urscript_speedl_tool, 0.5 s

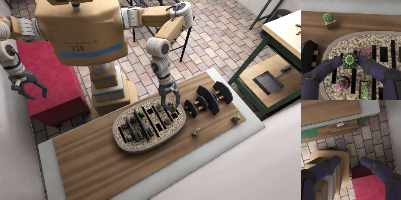R -506 649 350, 5 97 -24, -97 0 -22, 31, tips 0 -24 146, 0 24 147. L 130 702 326, 31 82 -47, -83 0 -55, 19, tips 0 17 146, 0 -19 147. Base. Camera 872, 2 89 46, 100 -3 0

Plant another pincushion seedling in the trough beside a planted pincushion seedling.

speedl(in_tool([0.000, 0.002, 0.000, 0.00, 0.00, 0.00]), a=5) # right
rq_move(192) # right
set_thumb([0.000, 0.000, 0.000]) # right
set_index([0.000, 0.000, 0.000]) # right
speedl(in_tool([-0.121, 0.144, -0.068, -0.09, 0.01, 0.12]), a=5) # left
rq_move(246) # left
set_thumb([0.000, 0.000, 0.000]) # left
set_index([0.000, 0.000, 0.000]) # left
set_base([0.000, 0.000, 0.000])
